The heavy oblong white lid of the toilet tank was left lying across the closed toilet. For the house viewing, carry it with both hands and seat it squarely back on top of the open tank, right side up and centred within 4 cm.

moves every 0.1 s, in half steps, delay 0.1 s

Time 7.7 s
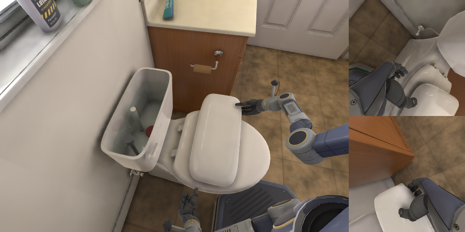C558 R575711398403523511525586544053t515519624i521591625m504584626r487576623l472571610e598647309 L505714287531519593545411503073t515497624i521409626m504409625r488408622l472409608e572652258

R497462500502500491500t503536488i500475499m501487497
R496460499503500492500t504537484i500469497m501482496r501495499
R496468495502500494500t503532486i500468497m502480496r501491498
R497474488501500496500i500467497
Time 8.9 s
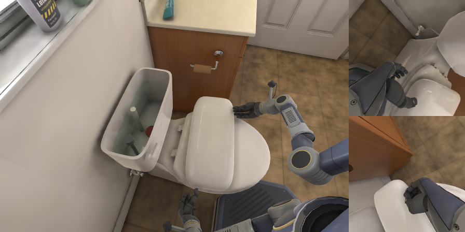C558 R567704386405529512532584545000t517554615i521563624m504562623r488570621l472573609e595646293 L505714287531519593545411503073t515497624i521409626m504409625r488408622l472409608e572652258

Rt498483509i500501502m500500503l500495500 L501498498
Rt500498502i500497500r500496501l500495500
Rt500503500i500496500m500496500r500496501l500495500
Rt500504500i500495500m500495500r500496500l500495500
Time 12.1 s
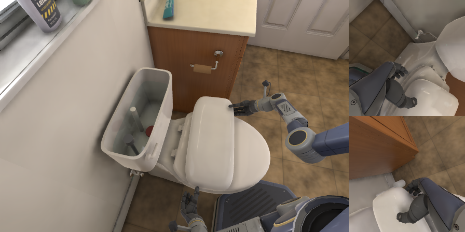C558 R563713396402521504521586546064t515507625i521586625m504586625r488586622l473583611e598646310 L506713287523520595548412507073t515497624i521409626m504409625r488408622l472409608e577649259

Rt500504500i500495500m500495500r500495500l499503498
Rt500504500i500501500m500495500r500495500l499503498
Rt500504500m500495500r500495500l499508498
Rt500504500m500495500r500495500
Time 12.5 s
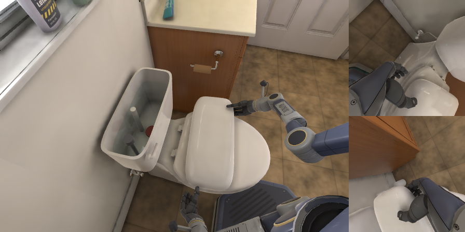C558 R563713396402521504521586546057t515511625i521585625m504580626r488580622l473584611e598646310 L506713287523520595548413507073t515497624i521409626m504409625r488408622l472409608e577649259

Rt500499500m500495500r500495500
Rm500495500r500495500
Rm500498500r500495500
R501498498t501518498i500491500m500496499r500501500
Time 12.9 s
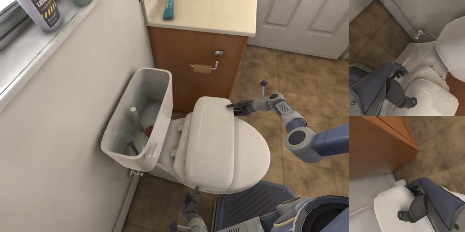C558 R563713396402521504521586546056t515510625i521586625m504575626r488573622l472590609e598646310 L506713287523520595548412507073t515497624i521409626m504409625r488408622l472409608e577649259

R498488499500500497500t502536492i500482498m500491497l500499500
R496478499499500494500t504547485i500475496m500487495l500498501
R496474499502500494500t503542486m500484495l500498501
R496472499504500495500t503539486i500468495m501478494r500497500l500497501
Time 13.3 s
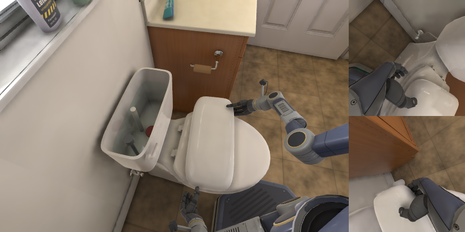C558 R562711396403524504523586545048t516521624i520588625m503580626r488576622l472589609e597646309 L506713288523521595548413507073t515497624i521409626m504409625r488408622l472409608e577649259

R494476495t503537486i500465494m502476493r500497500l500499500
R492484487r500494499
R493486482m501475493r500494499
R492488481
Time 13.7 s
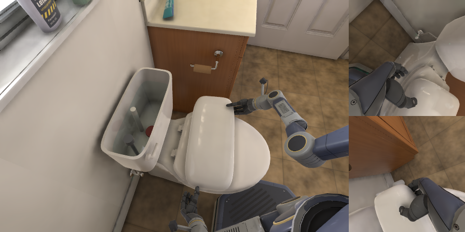C558 R562709394404526504525585546048t516522624i520588625m504580626r487574622l473584611e597646305 L506713288523521595548413507073t515497624i521409626m504409625r488408622l472409608e578649259

hold
R495492494
hold
hold
L506500525
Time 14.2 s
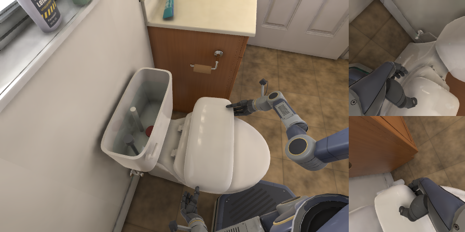C558 R561708393404526504525585546047t516521624i519588625m503580626r487573622l473584611e597646304 L506713288523521595548413507073t515497624i521409626m504409625r488408622l472409608e578649259

Rt501537486i501466494r501494499 L514500548502500501500t500494500i500503500m500504500r500504500l500505501
L514498548t500493500i500504500m500505500r500505500
L511498536502502501500m500505500r500505500l500504500
R495490496r500496499 L506500519t500495500i500504500m500505500r500505500l499499499
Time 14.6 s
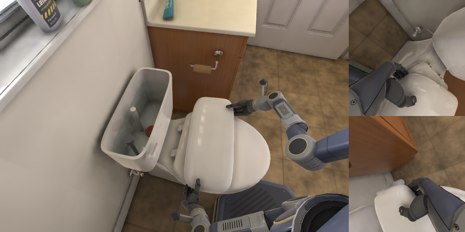C558 R561708393404526504525585546047t516521624i520588625m503579626r487573622l473584611e597646304 L509713297523520595549413507062t515491624i521413626m504414625r488413622l473417611e581647259

L504500505500500500500t500495500i500504500m500505500r500505500l499497498
Lt500500501i500504499m500505500r500505500l499497498
Lt500501500i500504499m500505500r500505500l499492498
Li501500500m500505500r500501500
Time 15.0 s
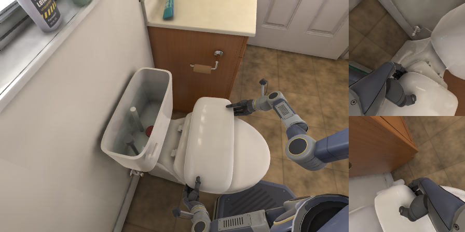C558 R561708393404526504525585546047t516521624i520588625m503579626r487573622l473584611e597646304 L509713298523521595549413507057t516490625i521417625m504421625r488417622l473416611e581647259

Li500499501m500505501
Rt500537486m502476492r501495499 L501498498t499500500m500505500r500499500
Lm500505500
Lt499498500m500501499
Lt501480498i500508499m500505498r500502500
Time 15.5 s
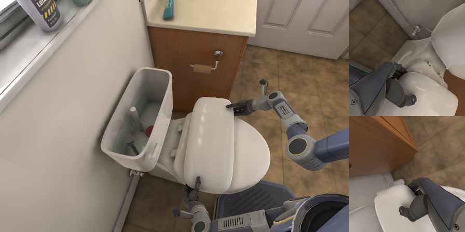C558 R561708393404526504525585546047t516521624i520588625m504580626r487573622l473585610e597646304 L509713298523520595549413507051t516488624i521418626m504426625r488416622l472410609e581647259

Lt502463492i500518497m500509497r500505500l500501500
Lt504453486i499524496m500514496r500507499l500502501
Lt503455486r500508499l500502501
L500498497t503454484i499526495m501516495l500503501
Li500526495r501508499l500501500
Rt499537486 L500500497t502454484
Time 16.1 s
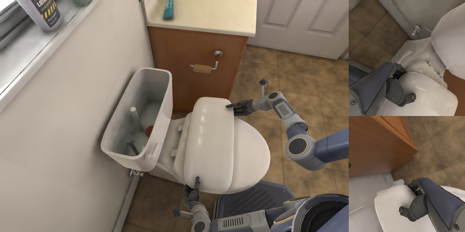C558 R561708393404526504525585546047t516521624i520588625m504580626r487573622l473585610e597646304 L509713298523520595549413507049t517486624i521418625m504426625r487417621l473415610e581647259

hold
hold
R498484496502500501500 L497480500500500503500
R500474497503502502500 L494460505500502503500
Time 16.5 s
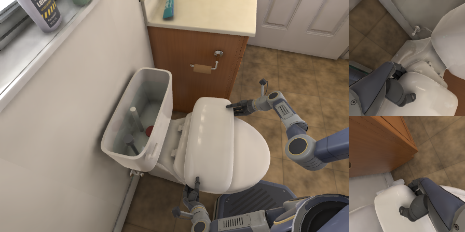C558 R561708393403526504525586545047t516521624i520588625m504580626r487573622l473585610e596646304 L509712298523521595549413507048t516483624i521415626m504424626r488423621l473416611e582647259

R500462500504504505500e489492492 L487446510501504506500t501459485i499531494m501521493r500505500
R503452502502504507500 L488438513502506507500m502526492
R504452501501504506500 L488432513502506507500
R506456499502504504500 L489438512502506507500e499502502
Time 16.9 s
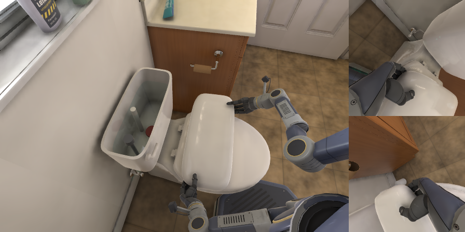C558 R561701394403523507524587544047t515521624i520588625m504580626r487573622l473585610e595645302 L506702300526522594551414507047t516478624i520413625m503420627r488425621l473416611e583646259

R501470498 L492460507
R501486498503500502500
hold
hold
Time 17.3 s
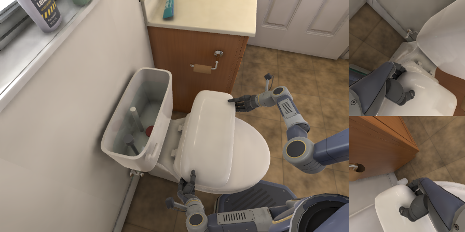C558 R561697394403521509523587543047t516521624i520588625m504580626r487573622l473585610e594645301 L505697301527523594552415506047t517478624i520413625m503420627r488425621l473416611e583647259

R500480500 L499478502
R496462502504500501500t498537486 L496462505t499464486i500535493m502527491r500504500
R492440507t504540484i500469496m501480495r500494498 L493444510502502504500t503462485i500531495m502522494r500505500
R490426507 L490428510
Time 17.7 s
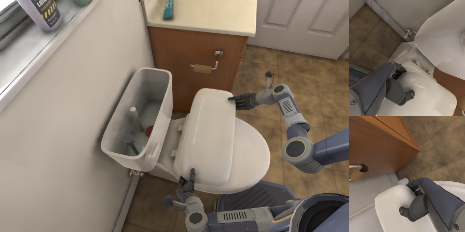C558 R561693395403521509523587543047t515521624i520588625m504580626r487573622l472586610e593644301 L504692302527523594552415506046t516478624i520413625m502420627r487425621l473416611e583647259

R487412510504500501500 L488412513505502504500
R486404512 L485406514i500532495r501506499
R486400512503500502500t502538485i501468495m501479494r501494499 L484404515e473516489
R486402512 L482404517
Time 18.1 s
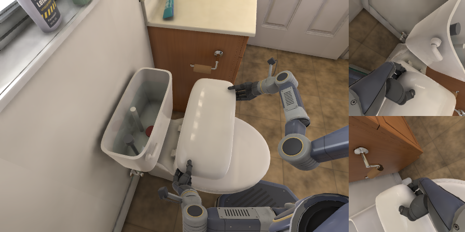C558 R558675398403521510523587544047t517523624i520589625m504580626r487573621l472586610e588641302 L501674306527523593553415505046t518477624i520412625m502420627r487426621l473416611e581648256

R480404513505500504500e468468519 L478404516505502504500
R473404512e467464517 L472406514t500463485
R459410511t500537485e468462516 L458412513
R447420510503500502500e470462513 L446422512505502504500
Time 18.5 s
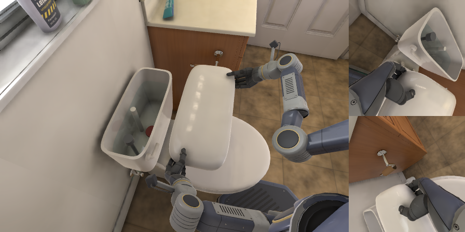C558 R553656401403520511523587544047t518523624i520589625m503580626r487573622l472586610e581634306 L495655309528522593553416504046t518477624i520412625m502420627r488426621l473415610e568654251

R433434509e472464507 L433436509
R422446506e476468502 L424448508
R415456503e478468499 L416458504t499463485
R412464504t502538484e480470500 L415466503
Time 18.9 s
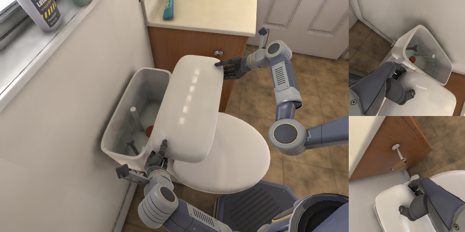C558 R535644404403520511523587544047t517523624i520589625m503580626r487573622l472586610e574624307 L476644312529522593554416503046t518477624i520412625m502420627r488426621l473415610e532656235

R410472502e482472501 L413472502
R412478501503500502500e484472505 L412476501
R410482500e487472508 L412482501
R409488501e489474514 L412486501
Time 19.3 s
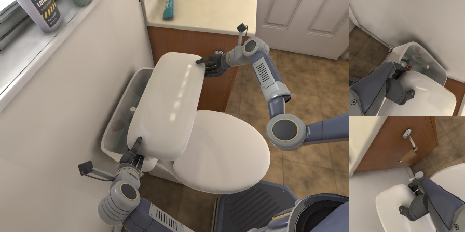C558 R514641405403520511523587544046t518523624i520589625m503580626r487573622l472586610e571618308 L456641313529522593553415503046t518477624i520412625m502420627r488426621l473415610e513649230

R410494502e492474524 L412494504
R414500505e493472532 L415500506t498463485l500497499
R420504507 L422502506
R431504508 L434504508t502462485
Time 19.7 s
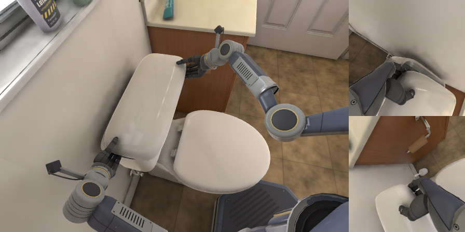C558 R495644406403520511523587544046t518523624i520589625m503580626r487574622l472586610e570613315 L436644315529522593553415503046t518477624i520412625m502420627r488426622l473415610e500641232

R451500505 L452500507
R470496503 L469496504
R487488500 L487490500
hold
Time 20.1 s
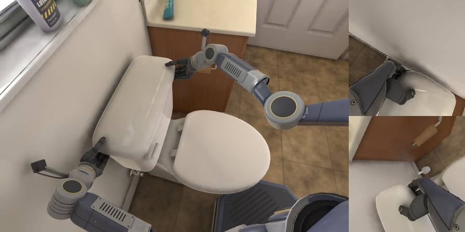C558 R486647408403520511523587544046t518523624i520589625m503580626r487573622l472586610e570610321 L428647316529522593553416503046t519477624i520412625m502420627r488426622l473415610e495638234

hold
R504486495
R502490497
R500496497503500502500 L501494498502500504500
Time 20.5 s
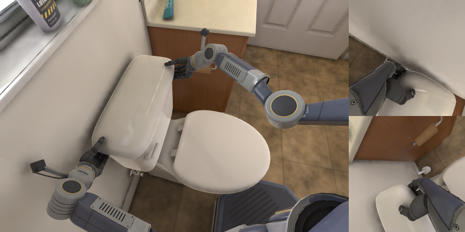C558 R486647408403520511523587544046t518523624i520589625m503580626r487573622l472586610e570610321 L428646316528521593554416503046t519477624i520412625m502420627r488426622l473415610e495638234

R498502499505500504500 L501500498504500505500
R500506497 L502504497
R502506497 L504510498t500471490i500524498m502517496r500505499
R505498496 L506504499t500490498i500508500m501506499r500502500l500499500
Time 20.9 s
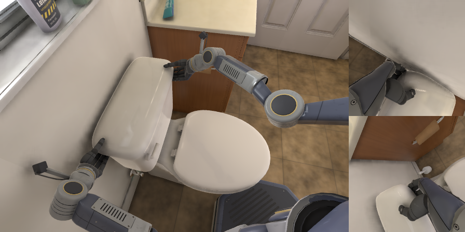C558 R485650408402519512522586545046t518523624i520588625m503580626r487573622l472586610e571611322 L427650316528521594555416503046t519477624i520412625m502420627r488426622l473414610e496639234

R505498496 L506496499t500501500i500499500m500499500r500499500
Lt500502500i500499500m500498500r500498500l500498499
Lt499504500i501499500m500498500r500497500l500497499
Lt499505500i501499501m501498500r501497500l500496499
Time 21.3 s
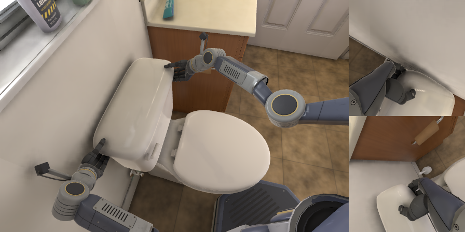C558 R485650408403519512522586545046t519523624i520588625m503579626r488572622l472586610e571611322 L427650316528521594555417502051t520478624i519406625m501416627r487423622l473413610e497639234

Lt498515501i501494501m502494499r501490500l500492497
Lt497513500i502495500m502494498r501488500l500493497
Rm501481495r500497499 L502502497i502498500m503496498r500487499l500496499
L499506492t498503500m503498498r500487499l499498500
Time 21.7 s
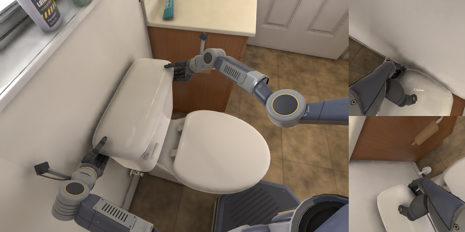C558 R485650408403519512523586545046t520523624i519588625m503579626r487572621l472586610e571611322 L428649317528520594555417501073t517492624i521397624m502411626r488418621l473407608e497639234

R501496498 L496510485t498501500i501503501m504499499r499487499l499501500
Rt499538484r500496499 L494514481i500505501r499486500l500504502
L494516475m504500499r498486500l500503501
R500496500 L491518468i500505501r498485500
